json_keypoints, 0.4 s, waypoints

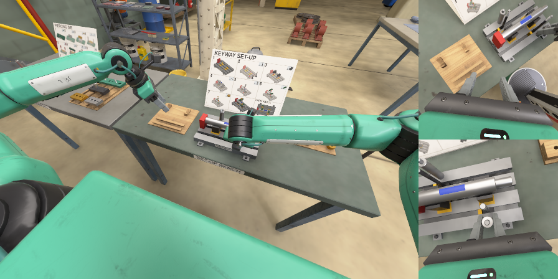R 528 49 63, 47 0 -88, -1 -100 0, 22. L 508 375 191, 30 -30 -90, -71 -71 0, 55. Base. Camera 125 30 559, 59 23 -78, 36 -93 0
{"right": {"points": [471.9, 48.8, 169.3, 528.4, 69.3, 63.4, 528.2, 27.8, 63.3]}, "left": {"points": [471.8, 410.6, 299.5, 481.9, 348.2, 190.9, 534.7, 401.2, 191.1]}, "base": [0.0, 0.0, 0.000]}

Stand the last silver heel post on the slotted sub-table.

{"right": {"points": [473.0, 49.8, 166.9, 528.6, 77.9, 60.4, 528.2, 20.4, 60.6]}, "left": {"points": [472.3, 410.6, 299.3, 482.5, 348.2, 190.7, 535.2, 401.2, 190.9]}, "base": [-0.1, 0.1, 0.000]}
